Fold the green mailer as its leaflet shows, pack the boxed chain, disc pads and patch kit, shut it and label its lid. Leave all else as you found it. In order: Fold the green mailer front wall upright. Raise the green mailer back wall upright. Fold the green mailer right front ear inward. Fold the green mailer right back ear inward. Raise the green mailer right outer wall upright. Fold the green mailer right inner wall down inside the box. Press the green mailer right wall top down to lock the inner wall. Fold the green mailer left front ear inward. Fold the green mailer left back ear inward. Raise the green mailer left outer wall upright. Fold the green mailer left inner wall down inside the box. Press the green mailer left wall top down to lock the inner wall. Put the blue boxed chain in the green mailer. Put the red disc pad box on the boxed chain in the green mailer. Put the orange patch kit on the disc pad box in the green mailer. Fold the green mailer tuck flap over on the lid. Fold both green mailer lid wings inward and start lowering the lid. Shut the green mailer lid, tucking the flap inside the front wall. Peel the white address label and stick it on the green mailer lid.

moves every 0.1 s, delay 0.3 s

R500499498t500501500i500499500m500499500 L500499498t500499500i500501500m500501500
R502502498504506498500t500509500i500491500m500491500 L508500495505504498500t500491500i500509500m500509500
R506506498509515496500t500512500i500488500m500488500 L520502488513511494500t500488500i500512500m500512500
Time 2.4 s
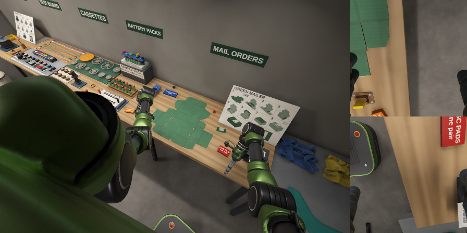C552 R583716335500600500562500579126t500425646i512574647m488574647e573634269 L450716400500600500438500421126t500575645i512426647m488426647e465644328 E539551

R507507492513523495500t500511500i500489500m500489500 L533500476521515491500t500489500i500511500m500511500
R507501485514527495500t500510499i500490499m500490499 L542492463525513489500t500489500i500511500m500511500
R506494477514528496500t500511500i500489500m500489500 L547484455526509488500t500489500i500511500m500511500
R506483466514530497500t500501500i500500499m500500499 L552479452524500486500t500497500i500502500m500502500
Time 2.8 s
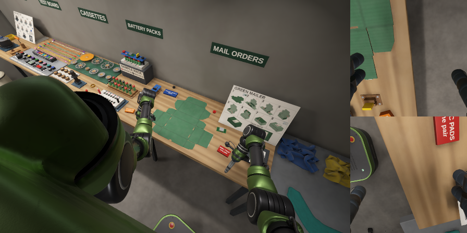C552 R585717335503600506570494571111t500435646i512563647m488563647e572638264 L455717398505600509433509427112t500565646i512436647m488436647e466648322 E539551

R507474455512533499500t500511501i500492501m500492501 L555479452520492484500t500485501i500511501m500511501
R510466446509536503500t500504500i500496500m500496500 L557479452515485482500t500498500i500500499m500500499
R513462443507539507500t500503499 L558479452509482481500t500487500i500510500m500510500
R514461442506542510500t500506500i500494500m500494500 L558479451504481480500t500502499i500500499m500500499
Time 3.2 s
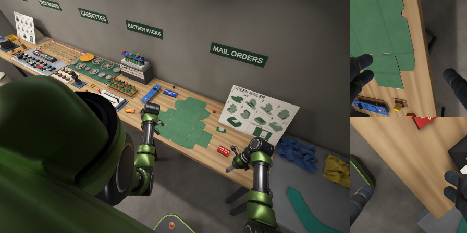C552 R587714328513597520590480540095t500443646i512555647m488555647e568653245 L472712385520590538431540440094t500556646i512445647m488445647e468661292 E539551

R513460442506544512500t500520498i500485499m500485499 L557479451500482480500t500491499i500508500m500508500
R511460442506544511500t500499500i500501500m500501500 L556479450496485481500t500505499i500498500m500498500
R510461444506542509500 L556478451494488482500i500497500m500497500
R508468453504534506500 L557477452493490483500t500507500
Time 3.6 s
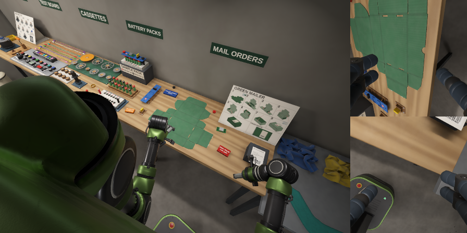C551 R592701308515597522599487491079t500452646i512548647m488548647e563661222 L494704368529580553457560433078t500547646i512452647m488452647e467663269 E539551

R506476466503525503500 L557476453492492482500
R504487481502514501500 L558476453491494481500
L557476454490495481500
L548480460491496484500
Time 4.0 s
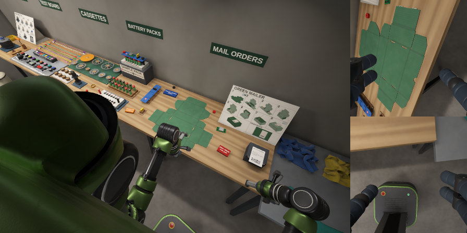C551 R595688290514597521584499446083t500449646i512550647m488550647e555663205 L514696352537576554481563425084t500551646i512450647m488450647e462662259 E539551

R500499500 L536485470492497487500
L520492483
L508496492
hold
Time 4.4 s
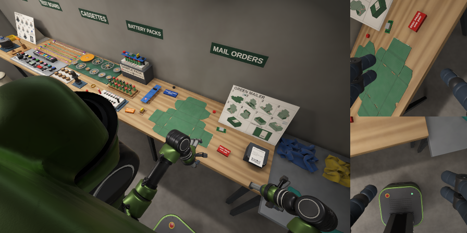C551 R596686287516596521579501438084t500449646i512550647m488550647e552663201 L534688336549572549499557418085t500552646i512450647m488450647e457661257 E539551

L500500499
hold
hold
hold
hold
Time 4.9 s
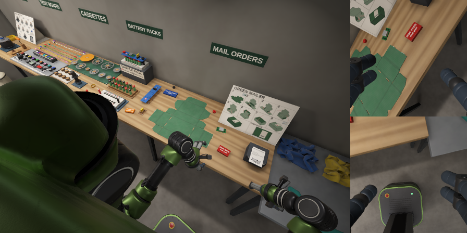C551 R596686287516596521579500439084t500449646i512550647m488550647e552663201 L537686333552571547502554416085t500552646i512450647m488450647e455661257 E539551

R499499498
hold
hold
hold
hold
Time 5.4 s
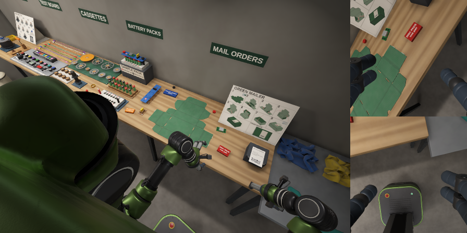C551 R596686287516596521579500439084t500449646i512550647m488550647e552663201 L537686333552571547502554416085t500552646i512450647m488450647e455661257 E539551

B503506503
B507515508
B512525514
B516535518
B519543523
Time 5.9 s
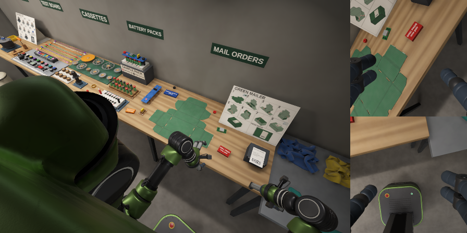C551 R596686287516596521579501439084t500449646i512550647m488550647e551663201 L537686334552571548502555416085t500552646i512450647m488450647e455661258 E539551

R498500504 B522550526
B525555529
B526559531
B526560532
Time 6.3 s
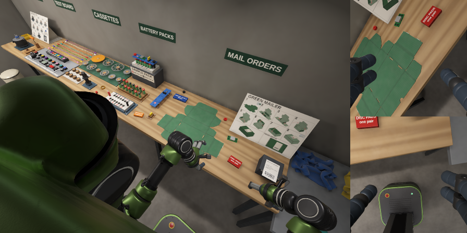C551 R596686287516596521579501439084t500449646i512550647m488550647e552663198 L537686334552571547502554416085t500552646i512450647m488450647e456661256 E539551

B526560532
B526559532
B525556530
B523551527
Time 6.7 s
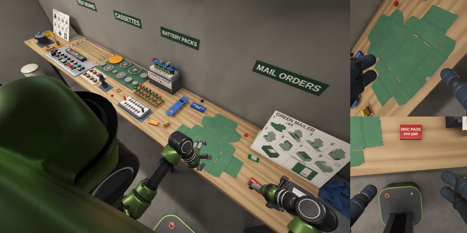C551 R596686286516597521579500439084t500449646i512550647m488550647e553663197 L537686333552571547502554416085t500552646i512450647m488450647e457661254 E539551

B520544524
B516536520
B513527515
B509518510
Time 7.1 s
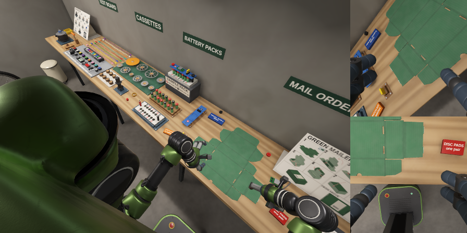C552 R597686286516597521579500439084t500449646i512550647m488550647e553663196 L538687332552571547502554416085t500552646i512450647m488450647e457661254 E539551

B504508504
hold
hold
hold
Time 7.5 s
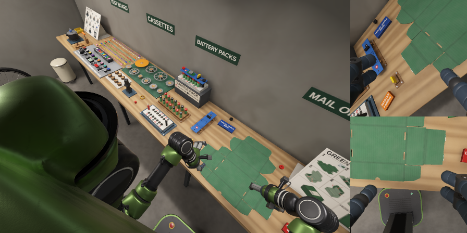C552 R597686285516596521579500439084t500449646i512550647m488550647e553663198 L538686332552571547502554416085t500552646i512450647m488450647e456661255 E539551

hold
hold
hold
hold
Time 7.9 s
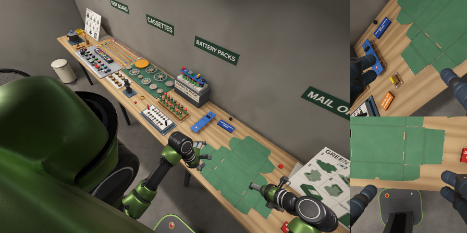C551 R596686287516596521579501439084t500449646i512550647m488550647e551663202 L537686333552571547502554416085t500552646i512450647m488450647e455661258 E539551

hold
hold
hold
hold
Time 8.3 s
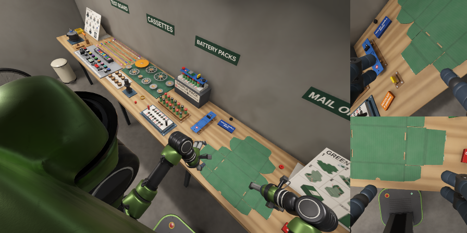C552 R597686286516596521579500439084t500449646i512550647m488550647e552663200 L537686333552571547502554416085t500552646i512450647m488450647e456661257 E539551

hold
R499503500e500503500 L499503500e500503500
R499509499e500510500 L499510499e500510500
R499518499e500518500 L499518499e500518500
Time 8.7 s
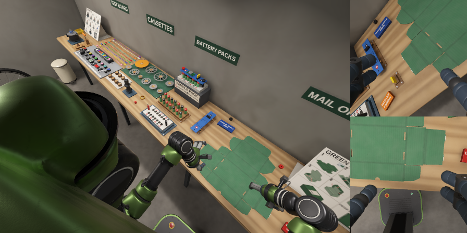C551 R596686287516596521579500439084t500449646i512550647m488550647e552663201 L537686333552571547502554416085t500552646i512450647m488450647e455661257 E539551

R499526499e499523499 L499526499e499523499
R500529499e499525499 L500528499e499525499
R500528499e499525499 L500528499e499525499
R499526499e499525499 L499526499e500525500
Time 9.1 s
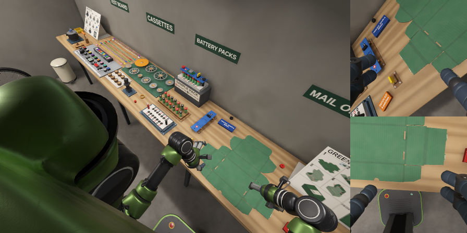C551 R597686287516596521579500439084t500449646i512550647m488550647e552662201 L537687333552571547502554416085t500552646i512450647m488450647e455660257 E539551

R499524499e500525500 L499524499e500525500
R499524499e500525500 L499524499e500525500
R499523499e500525500 L499523499e500525500
R499518499e501525502 L499518499e501525501
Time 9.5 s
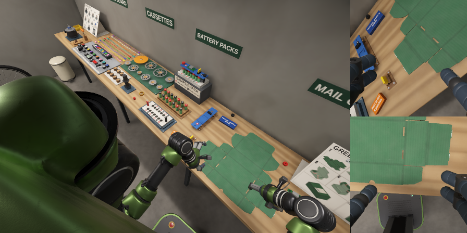C551 R596688287516596521579500439084t500449646i512550647m488550647e552662200 L537688333552571547502554416085t500552646i512450647m488450647e455660257 E539551

R499510499e501517502 L499510499e501518502
hold
hold
hold
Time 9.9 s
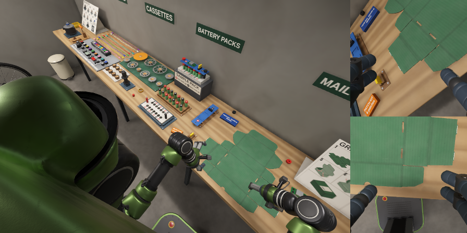C551 R596687287516596521579500439084t500449646i512550647m488550647e552662200 L537687333552571547502554416085t500552646i512450647m488450647e455660257 E539551

E499500
E484504
E455510
E421518
E395524
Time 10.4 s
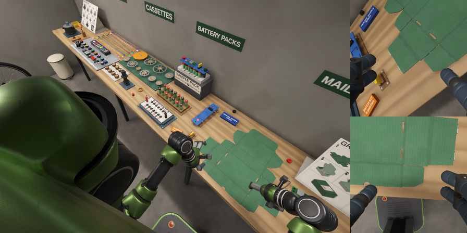C551 R596686287516596521579500439084t500449646i512550647m488550647e552663201 L537686333552571547503554416085t500552646i512450647m488450647e455661257 E538551

E386527
E395525
E422518
hold
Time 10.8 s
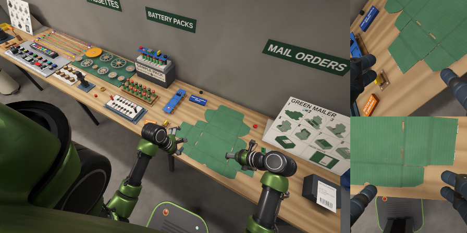C556 R572684315508596525595500468084t500449646i512550647m488550647e559662219 L501685339534571562530554422085t500552646i512450647m488450647e449660240 E519556

hold
hold
hold
hold
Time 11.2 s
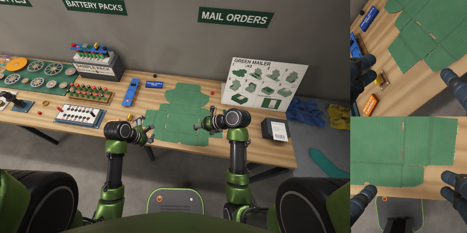C560 R541683333500596526600500500084t500449646i512550647m488550647e559660238 L466683333512571569553554435085t500552646i512450647m488450647e448658223 E501560

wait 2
R494507508499502500500t500504500i500496500m500496500 L510504498501503501500
R488516520498505501500 L522510498502506503500
R478528536497508500500t500500499i500501500m500501500 L539519497504511505500
R471536547496510500500t500508500i500494500m500494500 L552525498505516507500
R467541554495511499500t500502500i500498500m500498500 L561529497505518509500
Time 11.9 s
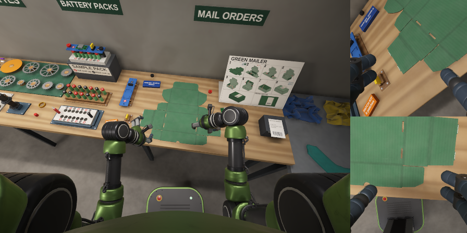C560 R539683334499597526600500501083t500449646i512550647m488550647e559660239 L466683333512571570554555436085t500552646i512450647m488450647e448658222 E500560

R466542556494512499500t500509500i500493500m500493500 L564529496504519509500
R466540555494511499500t500498500i500501500m500501500 L565530495504519509500
R469536551495510500500i500501500m500501500 L563529496504519509500
R476531539497508500500 L553525496504516507500
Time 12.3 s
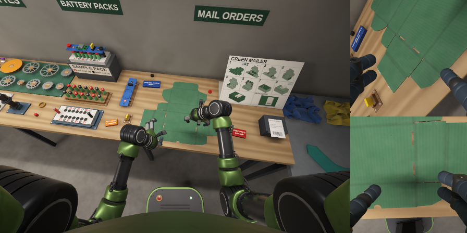C560 R530695349502598521599500490073t500455646i512545647m488545647e558660253 L482692333517569571537562431085t500552646i512450647m488450647e443658224 E500560

R484526525498505500500 L540519496503513505500
R492524511 L523511496
R498523501 L510504497501504501500
R501521497
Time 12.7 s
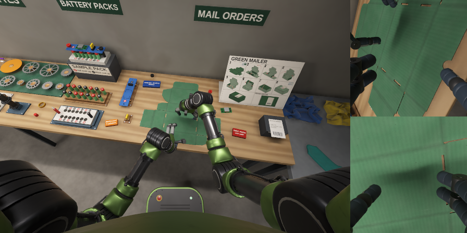C560 R519709367506599513597497477074t500454646i512545647m488545647e552655272 L505702331525568569514568428085t500552646i512450647m488450647e443659232 E500560

R501516497
R500509499
R501506499501500500500 L500500500
hold
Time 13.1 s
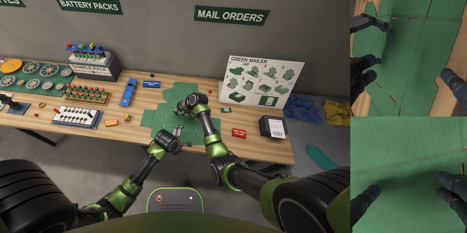C560 R517718370506599511597497475074t500453646i512545647m488545647e551654275 L511705330528567569507570429085t500552646i512450647m488450647e443660234 E500560

hold
hold
R501509499t500498500 L499509500
R501512499 L499518501
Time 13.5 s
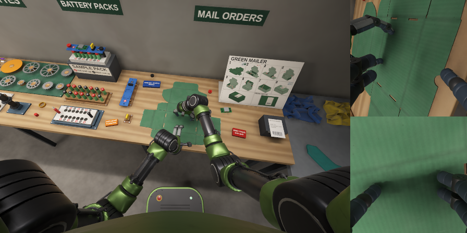C560 R517719371505599513597498475074t500454645i512545647m488546646e551654276 L511705331528567569508570429085t500552646i512450647m488450647e444660235 E500560

R501513499 L499521502
Rt500497501 L500517504
L501509509
L502504514
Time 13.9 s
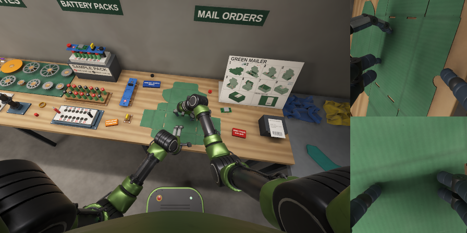C560 R517719371505599513597498476074t500455645i512545647m488546646e551654276 L510708332528567569508570429085t500552646i512450647m488450647e444660236 E500560

Rt500496501m500498501 L503503519
L503502520t500504500
Rt500496501m500498502 L502501515
Rt500495501 L501501511
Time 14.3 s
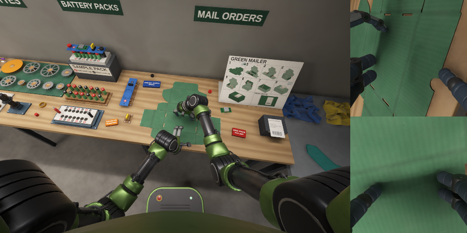C560 R517719372505599513597498476074t500455645i512545647m488546646e551654277 L511712334528567569508570429082t500549646i512450647m488450647e445660238 E500560

L501501508
L501501507t500496501
L501500507
L501500507t500494502
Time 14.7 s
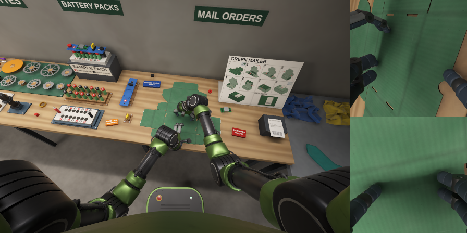C560 R517719372505599514597498476074t500454646i512545647m488546646e551654278 L511711338529569567507568427089t500556645i512450647m488450647e447660242 E500560

L501499507t500492502
Rt500494501 L501498506t500490502
Rt500494500 L501497506t500489501
L502496506t500487501
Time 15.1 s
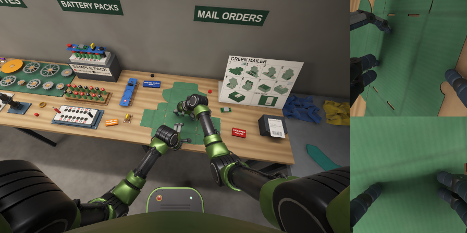C560 R517719372505599513597498476074t500454646i512545647m488546646e551654278 L511710338528569567507568427091t500558645i512450647m488450647e447660242 E500560

L502495506t500486501
L502494506t500485501
L502492507t500485501
L502490508t500484501
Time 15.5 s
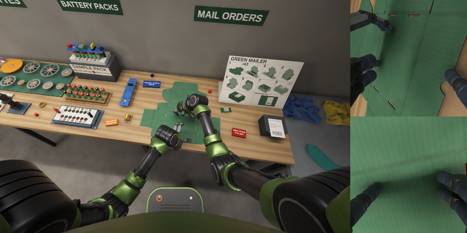C560 R517719372505599513597498475075t500453646i512545647m488545646e551654277 L511709338528568567507568427091t500557645i512450647m488450647e447660241 E500560

Rt500496500 L502489509t500483501
L502489509t500482501
L502489509503499498500
L501487510503497496500t500481501
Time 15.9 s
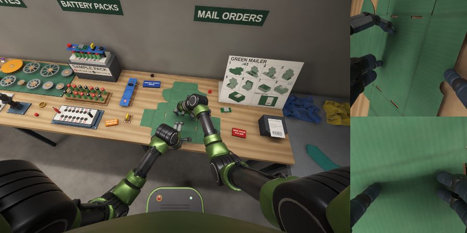C560 R517719372506599513597498476075t500453646i512545647m488545646e551654277 L511707338528569567507568427090t500556645i512450647m488450647e447660241 E500560

Rm500500502 L498484513505494491500t500481500
L495481517506490486500t500481500
Rt500497501 L492484521507486481500
Rt500497500m500501501 L492488524507485479500t500484500
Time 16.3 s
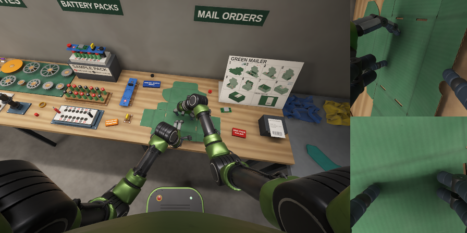C560 R517719372506599514597498476075t500453645i512545647m488545646e551654277 L511703339529568568509568427087t500554645i512450647m488450647e448660242 E500560

Rt500498500 L493495520505489484500t500488501
Lt500500501
Rm500501501 Lt500512501
Lt500514500
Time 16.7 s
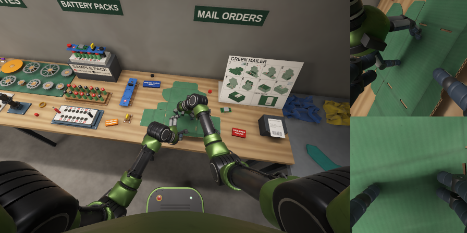C560 R517719372506599514597498476075t500452645i512545647m488545647e551654278 L508697345531557576535567434072t500539645i512450647m488450647e446660238 E500560

Rt500497501 L500500499501500500500
L500500500t500505499
L500499498
L498493487500499499500
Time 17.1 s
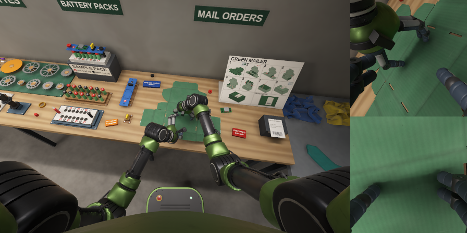C560 R517719372506599513597498476075t500453645i512545647m488545646e551654277 L508697346532555577539567437082t500548646i512450647m488450647e446660237 E500560

L496489474
L498494468499503504500
Rm500501502 L502505470499508511500
L508520478497513520500
